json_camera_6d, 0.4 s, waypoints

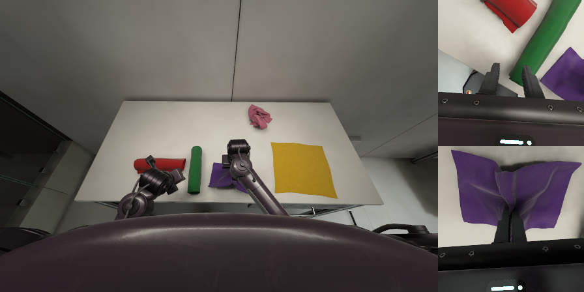R 69 118 731, 0 52 85, -100 0 0, 2. L -184 147 639, 0 20 98, 87 -49 10, 34. Base. Head 0 58. Camera 1641, 0 -53 -85
{"right": {"position": [0.069, 0.118, 0.731], "rotation": [-0.004, 0.851, -0.524, -1.000, -0.005, 0.000], "gripper": 0.002}, "left": {"position": [-0.184, 0.147, 0.639], "rotation": [-0.497, -0.849, 0.177, 0.868, -0.486, 0.103], "gripper": 0.034}, "base": [0.000, 0.000, 0.000], "head": [0.000, 1.013]}

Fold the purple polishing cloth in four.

{"right": {"position": [0.067, 0.114, 0.726], "rotation": [-0.004, 0.851, -0.525, -1.000, -0.005, -0.001], "gripper": 0.003}, "left": {"position": [-0.184, 0.147, 0.639], "rotation": [-0.497, -0.849, 0.177, 0.868, -0.486, 0.103], "gripper": 0.034}, "base": [0.000, 0.000, 0.000], "head": [0.000, 1.012]}
